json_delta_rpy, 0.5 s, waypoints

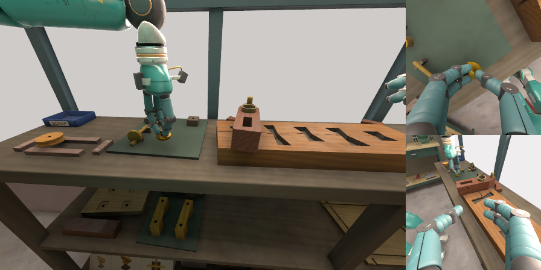R 526 -86 179, -1 90 -44, 100 1 0, 37, tips 0 -28 145, 12 26 146, -12 26 146. L 406 313 67, 0 0 -100, -27 -96 0, 4, tips 0 11 145, 12 -10 147, -12 -10 147. Base. Head 33 28. Camera 184 50 224, 74 48 -47, 54 -84 0

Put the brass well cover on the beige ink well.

{"right": {"position": {"x": 0.2, "y": 0.2, "z": -0.2}, "thumb": {"thumb_x": 0.0, "thumb_y": 0.4, "thumb_z": 0.3}, "index": {"index_x": 0.0, "index_y": -0.4, "index_z": -0.3}, "middle": {"middle_x": 0.0, "middle_y": -0.4, "middle_z": -0.3}}, "left": {"position": {"x": 5.6, "y": -6.2, "z": 71.5}, "rotation": {"roll": 0.0, "pitch": 0.0, "yaw": 0.2}, "grip": 0.00, "thumb": {"thumb_x": 0.0, "thumb_y": -4.0, "thumb_z": -1.0}, "index": {"index_x": 0.0, "index_y": 2.4, "index_z": -1.0}, "middle": {"middle_x": 0.0, "middle_y": 3.0, "middle_z": -1.0}}, "base": {"forward": 0.1, "left": -0.1, "turn_left": 0.0}, "head": {"pan": -0.1, "tilt": 0.0}}
